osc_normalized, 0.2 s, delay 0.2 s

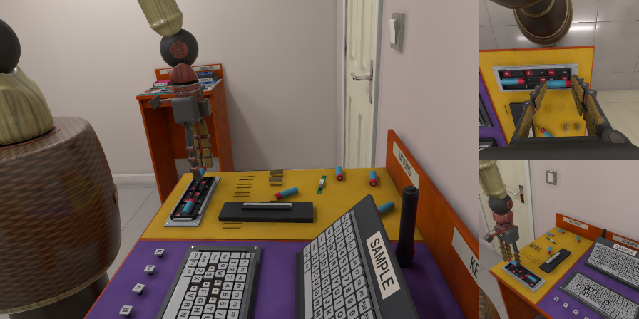R 416 -40 61, 1 0 -100, 39 92 0, 55. Camera 346 -828 394, 20 90 -39, 96 -25 -11

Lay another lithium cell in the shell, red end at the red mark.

[0.000, 0.000, -0.003, 0.000, 0.000, 0.000, 0.25]
